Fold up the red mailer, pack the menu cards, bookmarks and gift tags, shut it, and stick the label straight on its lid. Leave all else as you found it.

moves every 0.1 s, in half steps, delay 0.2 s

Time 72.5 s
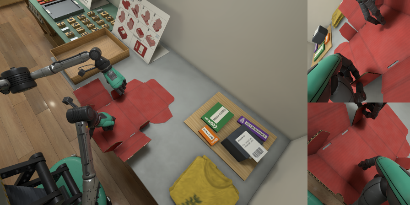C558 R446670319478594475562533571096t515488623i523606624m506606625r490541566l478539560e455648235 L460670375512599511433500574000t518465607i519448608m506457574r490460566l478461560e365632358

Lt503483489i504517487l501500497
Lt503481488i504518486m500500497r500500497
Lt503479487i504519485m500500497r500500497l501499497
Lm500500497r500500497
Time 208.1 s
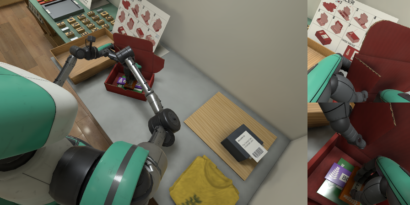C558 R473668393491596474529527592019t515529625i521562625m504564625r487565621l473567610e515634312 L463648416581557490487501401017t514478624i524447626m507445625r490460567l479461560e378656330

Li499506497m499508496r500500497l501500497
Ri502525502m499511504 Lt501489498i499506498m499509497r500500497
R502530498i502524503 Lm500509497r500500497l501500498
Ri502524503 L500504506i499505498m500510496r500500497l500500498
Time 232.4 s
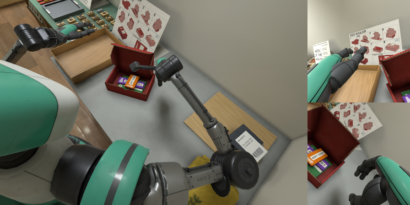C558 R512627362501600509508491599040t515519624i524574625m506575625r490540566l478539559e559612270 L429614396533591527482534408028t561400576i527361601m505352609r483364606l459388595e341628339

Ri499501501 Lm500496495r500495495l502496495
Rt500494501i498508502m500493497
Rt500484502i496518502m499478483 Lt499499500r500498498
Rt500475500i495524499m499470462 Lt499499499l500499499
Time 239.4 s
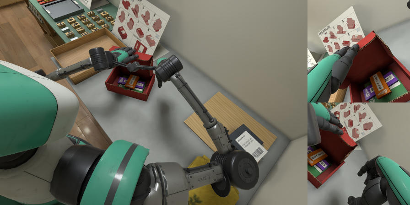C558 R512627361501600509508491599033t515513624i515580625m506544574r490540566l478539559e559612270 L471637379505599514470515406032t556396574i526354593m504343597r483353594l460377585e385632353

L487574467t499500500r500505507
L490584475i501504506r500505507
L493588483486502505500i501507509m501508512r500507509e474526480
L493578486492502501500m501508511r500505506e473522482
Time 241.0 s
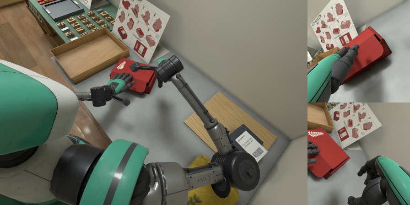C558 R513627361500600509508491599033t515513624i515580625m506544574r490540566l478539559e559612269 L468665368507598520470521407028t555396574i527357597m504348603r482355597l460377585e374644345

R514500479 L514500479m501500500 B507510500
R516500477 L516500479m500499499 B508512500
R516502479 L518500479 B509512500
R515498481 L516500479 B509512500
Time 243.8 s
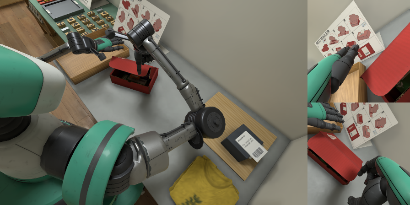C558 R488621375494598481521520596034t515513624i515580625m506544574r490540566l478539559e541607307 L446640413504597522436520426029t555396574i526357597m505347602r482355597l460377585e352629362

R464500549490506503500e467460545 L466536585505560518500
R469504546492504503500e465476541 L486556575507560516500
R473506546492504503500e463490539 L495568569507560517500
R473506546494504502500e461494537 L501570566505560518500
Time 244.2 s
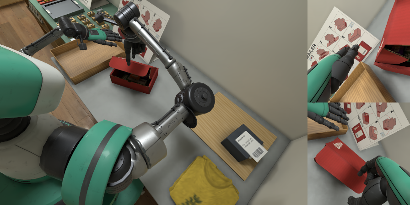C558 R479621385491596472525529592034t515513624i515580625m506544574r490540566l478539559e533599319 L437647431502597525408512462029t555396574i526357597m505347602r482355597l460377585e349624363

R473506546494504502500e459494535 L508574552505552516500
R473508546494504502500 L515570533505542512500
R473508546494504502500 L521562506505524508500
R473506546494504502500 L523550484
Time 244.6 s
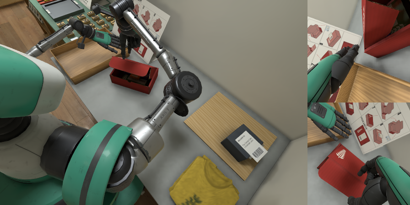C558 R473623396489594467528535589034t515513624i515580625m506544574r490540566l478539559e523597327 L439662443501596528400501500029t555396574i526357597m505347602r482355597l460377585e362623368

R471504546494504500500 L512530475
R472506548494504500500 L500510476
R472508548494504502500 L497506484
R475508544494504502500 L498504494
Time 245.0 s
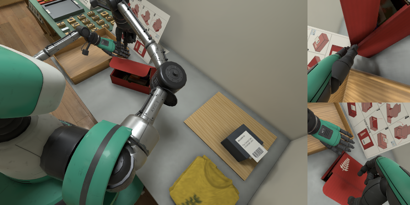C558 R467624406487591462530541586034t515513624i515580625m506544574r490540566l478539559e511595334 L441669439501596529400500503028t552395574i526357597m505347602r482355597l460377585e363627366

R486504527 Lt505502501
hold
R500498500 Lt506502502
Lt506503502
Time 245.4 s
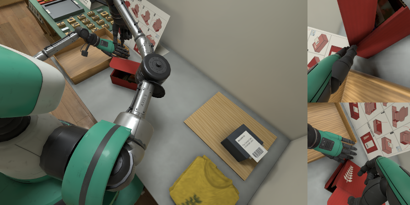C558 R464625412485590459531544584034t515513624i515580625m506544574r490540566l478539559e502593337 L441669439502596529400501503027t551394573i526357597m505347602r482355597l460377585e362627366

R500502498 Lt507503502
R497512488508500497500 Lt505503501
R494524476516500493500
R496530470517500493500 Lt504502502
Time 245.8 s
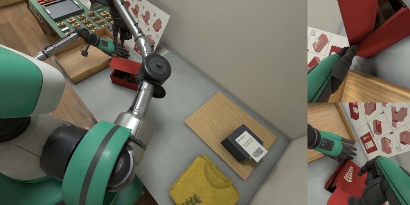C558 R463626411486591462531541586034t515513624i515580625m506544574r490540566l478539559e504594337 L441669439502596528400501503028t553395574i526357597m505347602r482355597l460377585e362627366

R496530470520500495500
R494530470519502493500e543520479 Lt505503502
R492530471517502493500e535516481 Lt506503502
R494530470517500493500e531518482 Lt506504502
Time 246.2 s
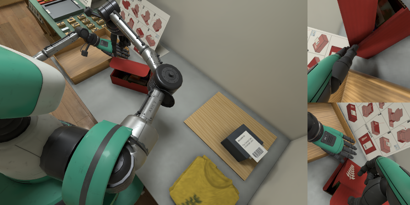C558 R463632406490596474533528590034t515513624i515580625m506544574r490540566l478539559e512599333 L441669439502596529400501503028t554395574i526357597m505347602r482355597l460377585e362627366

R494532472519500493500e527518482 Lt506504502
R494530474523500492500
R492528479527500490500 Lt505503502
R495528482531502488500 Lt506503502
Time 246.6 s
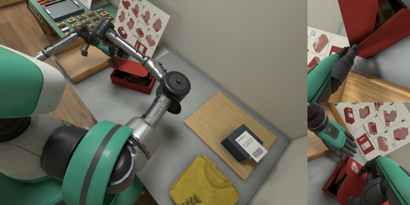C558 R461640400497600492534509593034t515513624i515580625m506544574r490540566l478539559e521604328 L441669439502596528400501503029t555396574i526357597m505347602r482355597l460377585e362627366

R497528486531502488500
R497528490531500488500
R498528494531500490500
R500524502527500490500
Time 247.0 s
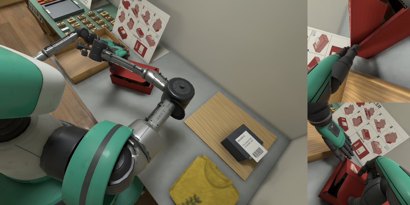C558 R460646397506599515534483592035t515512624i515580625m506544574r490540566l478539559e524608325 L441669439502596528400501503029t555396574i526357597m505347602r482355597l460377585e362627366

R505520510521500492500t500502500
R507518516514500495500
R507516519t500504500e498500502 L500506498
R508514521496500502500
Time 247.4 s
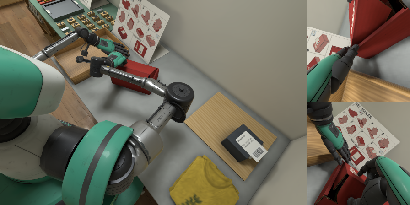C558 R460649398511595531532467589036t515511624i515580625m506544574r490540566l478539559e525610324 L441669439502596528400501503029t555396574i526357597m505347602r482355597l460377585e362627366

R508510521492500505500t500505500
R507508519490500505500t501506500
R507510517490500503500
R503516508500500500500t501507500
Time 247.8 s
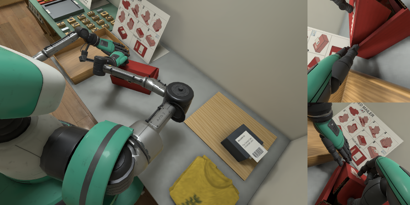C558 R462652403510596527533471590037t515510624i515580625m506544574r490540566l478539559e524611324 L441669439502596528400501503029t556396574i526357597m505347602r482355597l460377585e362627366

R498522496508500497500t500505500i500499500 Lt506503501
R497522486504500498500t500507500i500494500m501500499r500500499
R495516482496500500500t501508500i501492500m501500497r500500497l501500497
R493512483488502505500i501491499
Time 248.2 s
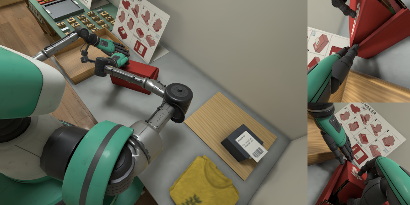C558 R462655402510595528533470590037t515510624i515581625m506544574r490540566l478539559e524612324 L441669439502596528400501503029t556396574i526357597m505347602r482355597l460377585e362627366

R491510485483500507500m500500497r500500497
R491506489477498508500i500490499m500500497r500501498l500501498e494492504
R493504492475500508500t500507499i500492499e494490506
R496500496473500510500t500506499i500496500m500500497r500501498l500501498 Lt505503502
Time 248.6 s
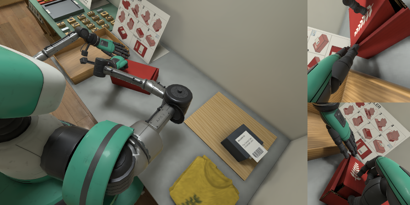C558 R460658398506598517534482592027t516517624i516575625m507544570r490540562l479540556e524613324 L441669439502596528400501503029t556396574i526357597m505347602r482355597l460377585e362627366

R498502494473500510500t500496500i500506501m500500506r500500502l500500502
R498506494471500510500t500492501i500509501m500500506
R497512492469500512500i500509501
R500512496479500508500i500507500r500500502l500500502
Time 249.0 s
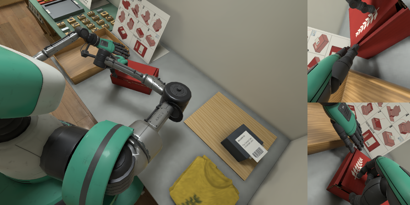C558 R459659396499600496535504594029t516517624i515578625m507543573r490541563l478540557e522612326 L441669439502596528400501503029t556396574i526357597m505347602r482355597l460377585e362627366

R500512498r500500502
R500510500r500500502
Ri500501500l500499501 Lt504503502
hold
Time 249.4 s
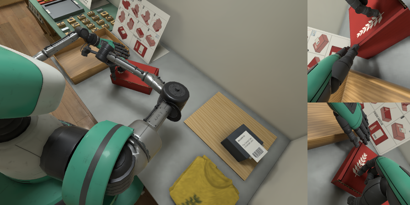C558 R458661395496599487535514593035t515513625i515583625m507544574r490541565l478540558e521613326 L441669439502596528400501503029t556396574i526357597m505347602r482355597l460377585e362627366

Ri499500500
R500500500 L498504500
R500472496l501500500 L496494502
R505442490i500499500e510472499 L494478504
R532438474498506502500i501498500e533470483 L484454507502500500500
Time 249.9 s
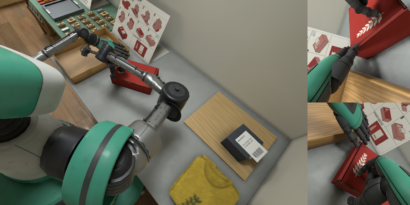C558 R458659395496599487535514593035t515513625i514583625m507544574r490541566l478539559e521612326 L441669439501596528400501503030t557397575i526357597m505347602r482355597l460377585e362627366

R563452457496512506500e555482462 L482440505498500494500t498498499
R588472445494518506500e570494441 L513468489487500483500t496497499
R604484438492520507500e574496424 L556498474480502469500
R607492436492520507500e572496412 L578522464475504464500
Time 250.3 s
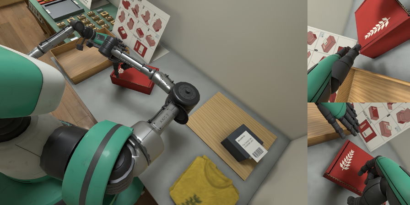C558 R470648387491599486542517589034t515513625i515581625m507544574r490541566l479539559e532608319 L440659439508597525400507503030t558397575i526357597m505347602r482355597l460377585e360625367

R607494436492522507500e565494407 L581528464475502462500
R605492436493522509500e557488401 L579528462475502462500
R605492436493522509500e550486396 L572530465477502464500
R606492438492522507500e540480395 L545516479486502477500
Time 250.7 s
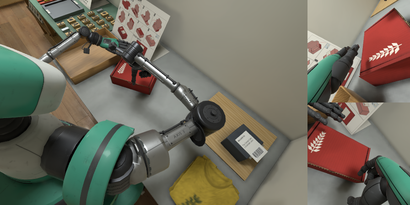C558 R493646373482597483554524581034t515513625i515581625m507544574r490541566l479539559e546606298 L459665430535594506406535501029t555396575i526357597m505347602r482355597l460377585e369632364

R605494436492522507500 L515508491
R605492436492520507500
R605494436492520507500
R604492438494522506500
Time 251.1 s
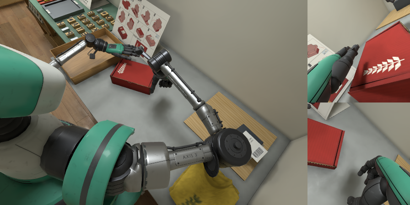C558 R516645359474595482565531570034t515513625i515581625m507544574r490541566l479539559e553602274 L465667427544590500410544500029t555396575i526357597m505347602r482355597l460377585e374635363

R604492438493522509500
R606490438493520509500
R606492438494520506500
R604492438494522506500
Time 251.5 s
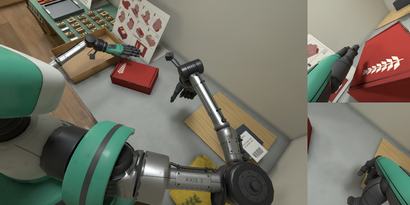C558 R536643347466593483572537558034t515513625i515581625m507544574r490541566l479539559e553597259 L465667427544590500410544500029t555396575i526357597m505347602r482355597l460377585e374635363

R604492438492522507500
R604492438492520507500e487490461
R606492438494520506500e487494467
R606492438495522508500e493498481
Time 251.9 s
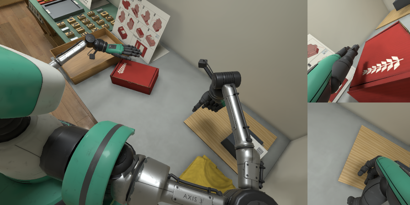C558 R561641331458589485579545543034t515513625i515581625m507544574r490541566l479539559e549591242 L465667427544590500410544500029t555396575i526357597m505347602r482355597l460377585e373635363

R605492436494522506500
R604492438494520506500
R604492438492520507500 L500500500
R604492438492522507500
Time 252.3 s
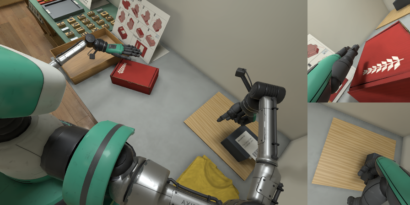C558 R584640317450586489582551528034t515513625i515581625m507544574r490541566l479539559e548590240 L465667427544590500410544500029t555396575i526357597m505347602r482355597l460377585e373635363

R604494440494522506500
R596504441494518504500
R584514445496514504500
R557528460498508502500
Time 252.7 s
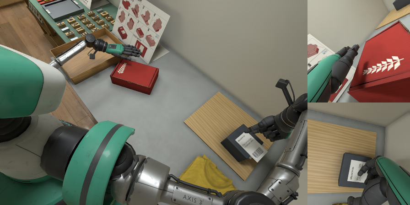C558 R606639303444582493582557512034t515513625i515581625m507544574r490541566l479539559e550592246 L465667427544590500410544500029t555396575i526357597m505347602r482355597l460377585e373635363

R534540471498504498500
R520546476
R516544479
R509526487
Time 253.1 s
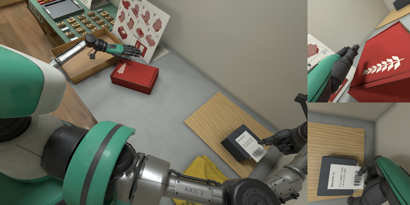C558 R615646295443582495581558508034t515513625i515581625m507544574r490541566l479539559e551594250 L465667427544590500410544500029t555396575i526357597m505347602r482355597l460377585e373635363

R504508496
R500500500
hold
hold
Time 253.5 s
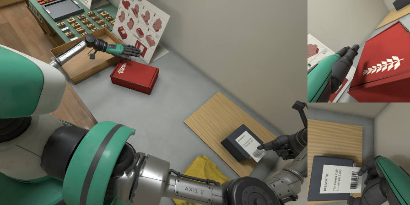C558 R616650293443582494582557508034t515513625i515581625m507544574r490541566l479539559e551594250 L465667427544590500410544500029t555396575i526357597m505347602r482355597l460377585e373635363

hold
R503510490500502500500
R505520482
R507522481500502500500
R505524484500502500500
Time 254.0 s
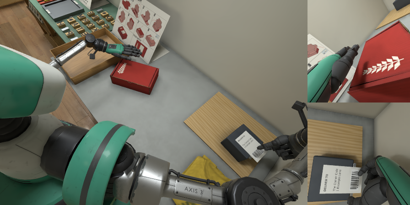C558 R617652292443582495582557507034t515513625i515581625m507544574r490541566l479539559e551594249 L465667427544590500410544500029t555396575i526357597m505347602r482355597l460377585e373635363

R501528492
R500532496
R496536500498500502500i499507501
R494540500i498512502
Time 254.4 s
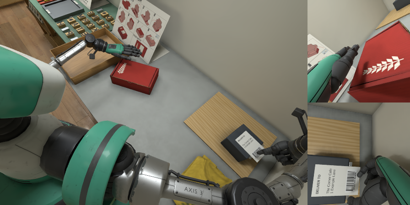C558 R618655289444583496582557507031t515513625i516574624m507544574r490541566l479539559e551594249 L465667427544590500410544500029t555396575i526357597m505347602r482355597l460377585e373635363

Ri498519503
Ri497525504
R490528501i497530504
Ri497533503
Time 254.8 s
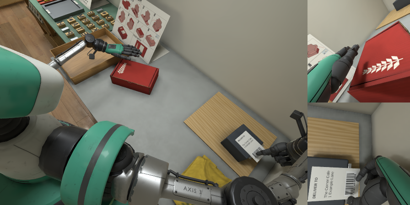C558 R619658289445583497583555507025t515513625i517563622m507544574r490541566l479539559e551595249 L464667427544590500410544500029t555396575i526357597m505347602r482355597l460377585e374635363

Ri497537502
Ri497539501
Ri496541500
Ri496543499
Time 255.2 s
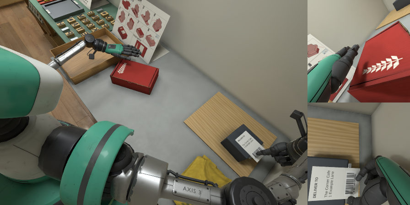C558 R619657289445584497583555507026t515513625i517564623m507544574r490541566l479539559e551595249 L464667427544590500410544500029t555396575i526357597m505347602r482355597l460377585e374635363

Ri496544498
Ri496546497
Ri497547496
hold
R496536502494502506500
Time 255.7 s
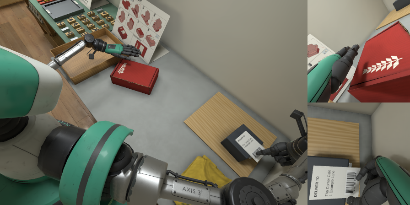C558 R618657289445584497583555507027t515513625i516566623m507544574r490541566l479539559e551594249 L464667427544590500410544500029t555396575i526357597m505347602r482355597l460377585e373635363

R498532500494514506500
R498528498497526508500
R498524498496532506500
R500522496496534506500
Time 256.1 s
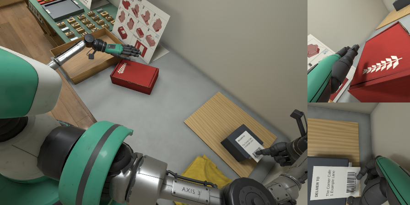C558 R618656289445583501583555501028t515513625i516569623m507544574r490541566l479539559e551594248 L464667427544590500410544500029t555396575i526357597m505347602r482355597l460377585e373635363

R500518496496534506500
R502516494494536506500
R503514492496536504500i496540496
R503512492496536504500
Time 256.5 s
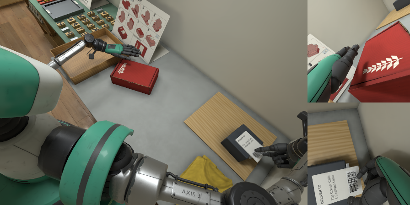C558 R617656290446582516580557480030t515513625i517573624m507544574r490541566l479539559e550592245 L464667427544590500410544500029t555396575i526357597m505347602r482355597l460377585e373635363

R503510492496534504500i495537495
R503510490496534504500
R501510490496536504500
R500496498498536502500i501488502
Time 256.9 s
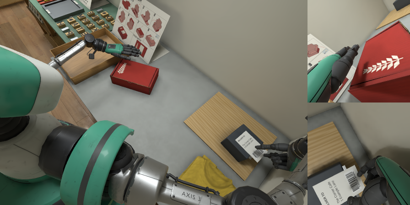C558 R617654289451582529572557460040t515513625i514592625m507544574r490541566l479539559e549591243 L464667428544590500410544500029t555396575i526357597m505347602r482355597l460377585e373635363

R496486498500534502500i503473505e495500488
R494486498500534502500i503475504
R496490498500534500500
R498494498498532500500i500495500
